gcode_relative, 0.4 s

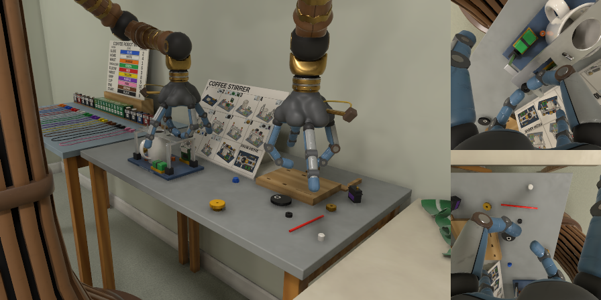R 397 -547 150, 0 0 -100, -71 70 0, 30, tips 0 -25 163, 146 0 158, 0 25 163, -146 0 158. L 399 -87 125, 0 0 -100, 0 100 0, 14, tips 0 16 162, 121 0 174, 0 -17 162, -121 0 175. Base. Camera -281 -1000 452, 66 68 -31, 72 -69 1

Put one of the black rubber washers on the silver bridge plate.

T2 G91 G1 X0.5 Y-0.7 Z-7.6 A0.0 B0.0 C0.0 S0.0
